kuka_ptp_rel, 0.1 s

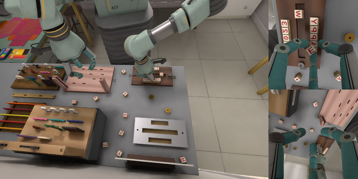R joints 109 40 -90 101 -116 123 45, 480 -202 280, 0 0 -100, -90 43 0, 38, tips 0 -27 146, 24 13 147, -23 13 147. L joints 100 12 -115 104 -112 96 76, 425 70 74, -5 25 -97, 96 28 2, 25, tips 0 20 146, 19 -10 147, -18 -10 147. Torso joints 345. Base. Camera 812 -42 640, -49 3 -87, 18 98 -7

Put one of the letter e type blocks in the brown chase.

R: GRIP(38.1)
L: PTP_REL {A1 -0.28, A2 -2.95, A3 -0.30, A4 -0.51, A5 -1.01, A6 3.24, A7 9.54}
L: GRIP(10.6)
